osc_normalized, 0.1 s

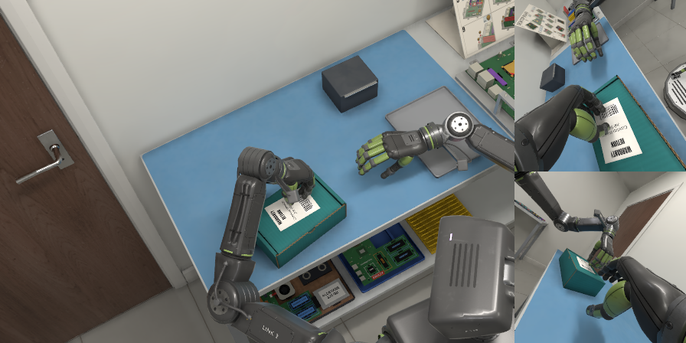R 501 -60 942, 10 68 -73, 10 72 69, 64, tips 15 7 125, 21 88 126, 4 85 126, -13 87 123, -29 89 109. L 516 141 951, -3 13 -99, -25 96 13, 22, tips 15 -29 124, 21 -65 125, 5 -67 126, -12 -65 122, -27 -67 109. Base. Camera -217 365 2231, 55 -11 -83, -38 -92 -13

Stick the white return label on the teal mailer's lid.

[-0.018, -0.091, 0.078, -0.061, 0.012, -0.058, -1.00, 0.000, 0.000, 0.000, 0.000, 0.000, 0.000, 0.000, 0.000, 0.000, 0.000, 0.014, -0.003, 0.000, 0.006, -0.001, -0.036, 0.090, 0.003, -0.001, -0.004, 0.023, 0.55, 0.000, 0.000, 0.000, 0.000, 0.000, 0.000, 0.000, 0.000, 0.000, 0.000, 0.000, 0.000, 0.000, 0.000, 0.000, 0.000, 0.000, 0.000]
